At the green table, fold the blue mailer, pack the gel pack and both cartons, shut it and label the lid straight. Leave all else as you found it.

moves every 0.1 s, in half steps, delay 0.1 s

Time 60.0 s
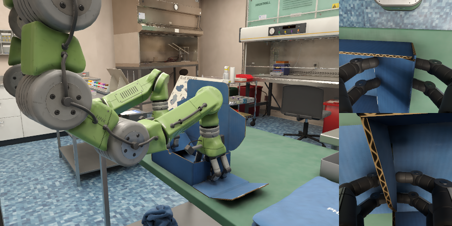C514 R532600440508600505448500586000t518492629i518507629m482505629r482490630e472549385 L494590478506599490447512584047t519532633i518469633m482469632r482532632e420549459

L499526502t500498500r500495500
L498522503t500496497i500504497m500503497r500493496
L496520505495500496500t500495496i500505497m500504497r500492495
L496518505492500494500t500491495i500510495m500510496r500488495
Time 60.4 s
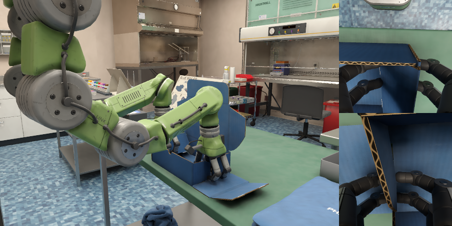C514 R532600440508600505448500586000t518492629i518507629m482505629r482490630e472549385 L493595479502600498446503584040t519529631i518472631m482473631r482528630e421550457

L496516505492500494500i500509497
L495514504491502496500i500508498m500508498r500491499
L496512502491502496500t500495500i500506499m500507499r500492499
L495512504491500496500t500496500i500506498m500507498r500492498
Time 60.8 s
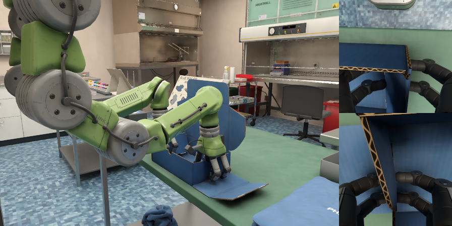C514 R532600440508600505448500586000t518492629i518507629m482505629r482490630e472549385 L492597481505600492447510584027t519522628i518479629m482479629r482522628e419551458

L495512504489500494500i500506498m500507498r500492498
L494512505489500494500t500497499i500507497m500507497r500492498
L494510505492500494500t500497499i500507497m500508497r500492498
L494510505491500496500t500497499i500508497m500509497r500492498
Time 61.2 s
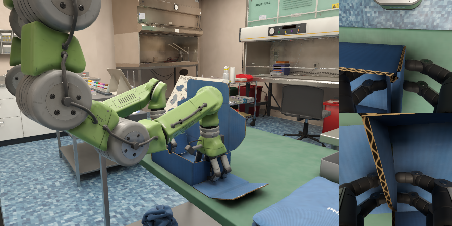C514 R532600440508600505448500586000t518492629i518507629m482505629r482491630e472549385 L492598481510598486447517583022t519519627i518480629m482480628r482518627e418552459

L495510506491502496500i500509496m500509496
L495508506491502496500t500498499m500510495r500492498
L494506505492500494500i500509496m500510495
L495506504492500494500t500498500i500510495m500510495r500492498
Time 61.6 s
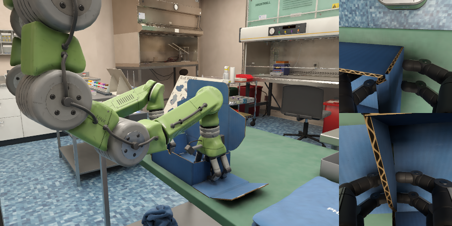C514 R532600440508600505448500586000t518492629i518507629m482505629r482491630e472549385 L492599482513597480448524582018t519516626i518482628m482482628r482516626e417553459

Ri500481488m500482486 Li500511494m500511494r500491497
L496504502496500499500t500498499i500511494m500512494
Lt500497499i500512493m500512493r500491497
Li500512493m500513493r500490497
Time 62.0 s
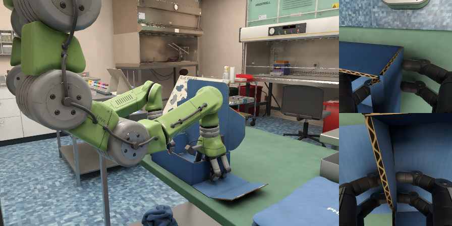C514 R532600440508600505448500586000t518492629i518507629m482505629r482491630e472549385 L492599482515596478448526581017t519516626i518483628m482483628r482515625e416554459

L497502500i500513493
Lt500497499m500513493r500490497
hold
hold
